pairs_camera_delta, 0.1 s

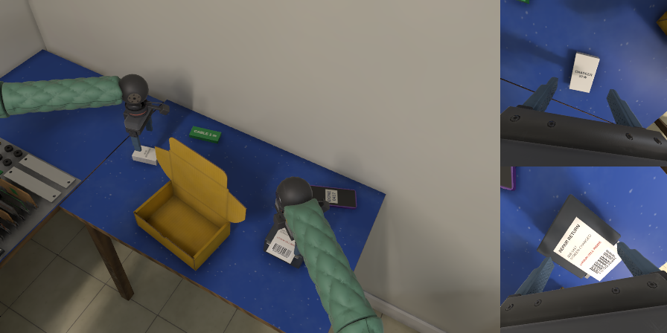R 110 189 1196, 2 58 81, 36 75 -55, 108. L -353 -96 1400, -5 63 78, -24 75 -62, 85. Base. Camera 1154, 5 -62 -78

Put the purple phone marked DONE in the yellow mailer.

R: position x=+33 y=-30 z=+28 rotation rx=-0.5 ry=+3.2 rz=+5.1 | L: position x=-1 y=-1 z=+0 rotation rx=+0.5 ry=+0.2 rz=+0.2 | base forward=+0 left=+0 turn_left=+0.0
